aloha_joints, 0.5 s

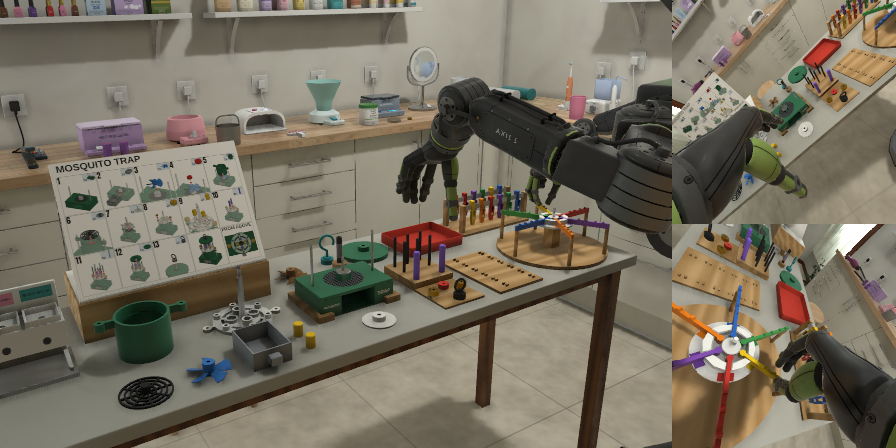R joints 90 62 -115 90 118 -33 -44, 504 -292 108, 2 1 -100, 61 79 2, 14, tips 15 32 124, 23 61 125, 7 62 125, -10 41 65, -21 39 59. L joints 94 117 -76 122 107 -69 -15, 289 452 311, 0 0 -100, -94 35 0, 96, tips 15 12 123, 21 -106 124, 4 -106 125, -13 -107 122, -28 -104 102. Torso joints 441. Base. Camera -386 1272 646, 71 -62 -33, -66 -75 -2
[1.633, 2.042, -1.332, 2.127, 1.871, -1.210, -0.260, 1.00, 0.015, 0.012, 0.123, 0.021, -0.106, 0.124, 0.004, -0.106, 0.125, -0.013, -0.107, 0.122, -0.028, -0.104, 0.102, 1.577, 1.088, -2.008, 1.570, 2.063, -0.573, -0.769, 0.15, 0.015, 0.032, 0.124, 0.023, 0.061, 0.125, 0.007, 0.062, 0.125, -0.010, 0.041, 0.065, -0.021, 0.039, 0.059, 0.441, 0.000, 0.000, 0.000]

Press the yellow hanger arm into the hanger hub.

[1.633, 2.042, -1.332, 2.128, 1.871, -1.210, -0.260, 1.00, 0.015, 0.012, 0.123, 0.021, -0.106, 0.124, 0.004, -0.106, 0.125, -0.013, -0.107, 0.122, -0.028, -0.104, 0.102, 1.622, 1.064, -2.080, 1.696, 1.889, -0.498, -0.536, 0.15, 0.015, 0.032, 0.124, 0.023, 0.060, 0.125, 0.007, 0.061, 0.125, -0.010, 0.041, 0.066, -0.021, 0.039, 0.059, 0.441, 0.000, 0.000, 0.000]
